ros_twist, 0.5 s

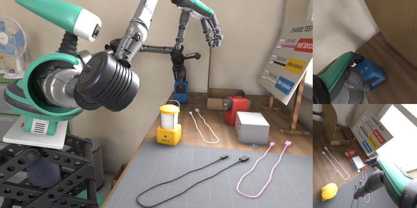R 502 -323 336, 5 5 -100, 100 6 6, 96, tips 15 -12 123, 21 106 124, 4 106 125, -13 107 122, -28 104 102. L 695 169 102, 1 1 -100, -53 -85 -1, 96, tips 15 8 124, 21 -102 125, 4 -102 126, -12 -102 121, -27 -100 105. Base. Camera 183 -909 351, 30 91 -29, 95 -32 -1

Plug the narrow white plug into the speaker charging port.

right_twist: {linear: {x: 0.000, y: 0.000, z: 0.000}, angular: {x: 0.00, y: 0.00, z: 0.00}}
right_gripper: {position: 0.096}
right_thumb: {thumb_x: 0.000, thumb_y: 0.000, thumb_z: 0.000}
right_index: {index_x: 0.000, index_y: 0.000, index_z: 0.000}
right_middle: {middle_x: 0.000, middle_y: 0.000, middle_z: 0.000}
right_ring: {ring_x: 0.000, ring_y: 0.000, ring_z: 0.000}
right_little: {little_x: 0.000, little_y: 0.000, little_z: 0.000}
left_twist: {linear: {x: -0.001, y: 0.001, z: 0.078}, angular: {x: 0.00, y: 0.00, z: 0.00}}
left_gripper: {position: 0.095}
left_thumb: {thumb_x: 0.000, thumb_y: 0.000, thumb_z: 0.000}
left_index: {index_x: 0.000, index_y: 0.000, index_z: 0.000}
left_middle: {middle_x: 0.000, middle_y: 0.000, middle_z: 0.000}
left_ring: {ring_x: 0.000, ring_y: 0.000, ring_z: 0.000}
left_little: {little_x: 0.000, little_y: 0.002, little_z: 0.000}
cmd_vel: {linear: {x: 0.000, y: 0.000}, angular: {z: 0.000}}
